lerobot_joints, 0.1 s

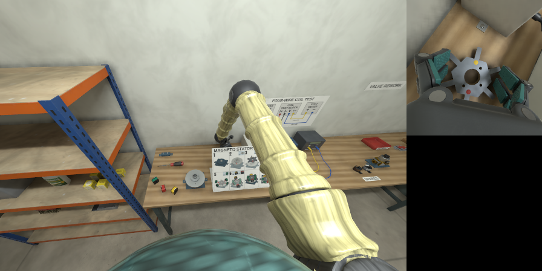R joints 103 6 0 78 114 35 134, 835 -404 27, 8 -51 -86, -99 -17 0, 99. Torso joints 842. Base. Camera 133 -18 878, 73 -15 -66, -21 -98 0
{"j1.pos": 102.6, "j2.pos": 5.8, "j3.pos": 0.2, "j4.pos": 78.0, "j5.pos": 113.6, "j6.pos": 34.7, "j7.pos": 134.0, "grip.pos": 89, "t1.pos": 842.2, "forward.pos": 0.0, "left.pos": 0.0, "turn_left.pos": 0.0}

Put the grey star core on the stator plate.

{"j1.pos": 102.5, "j2.pos": 5.8, "j3.pos": 0.2, "j4.pos": 78.0, "j5.pos": 113.6, "j6.pos": 34.7, "j7.pos": 134.0, "grip.pos": 53, "t1.pos": 842.2, "forward.pos": 0.0, "left.pos": 0.0, "turn_left.pos": 0.0}
